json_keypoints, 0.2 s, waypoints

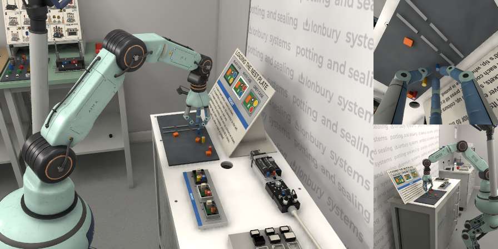R 471 299 63, -1 0 -100, 98 21 -1, 19, tips 0 -18 147, 15 9 147, -15 9 147. Base. Camera 185 -920 845, 17 83 -53, 98 -20 0
{"arm": {"points": [472.2, 298.8, 182.6, 451.8, 294.5, 62.8, 490.2, 302.7, 62.4], "thumb": [0.0, -17.8, 146.5], "index": [15.1, 9.0, 147.1], "middle": [-14.9, 9.1, 146.8]}, "base": [0.0, 0.0, 0.000]}

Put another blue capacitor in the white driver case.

{"arm": {"points": [471.8, 300.3, 176.1, 445.5, 294.6, 56.4, 495.4, 305.4, 55.8], "thumb": [0.0, -23.8, 146.5], "index": [21.1, 12.0, 147.0], "middle": [-20.9, 12.1, 146.8]}, "base": [-0.1, 0.2, 0.000]}
